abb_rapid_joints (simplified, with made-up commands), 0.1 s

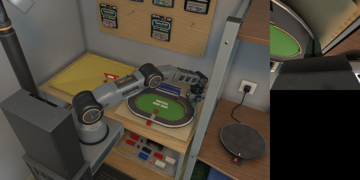R joints 34 72 46 0 62 -75, 574 -350 45, 0 0 -100, 65 -76 0, 4. Torso joints 512. Base. Camera -428 -508 975, 66 37 -65, 49 -87 0
MoveAbsJ [34.4,71.7,46.4,0.2,61.9,-74.8], v10, fine, tool0;
g_MoveTo 3.5;
Set_torso [511.6];
Set_base [0.0,0.0,0.0];

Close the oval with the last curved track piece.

MoveAbsJ [34.3,71.5,46.9,0.2,61.6,-75.0], v20, fine, tool0;
g_MoveTo 3.7;
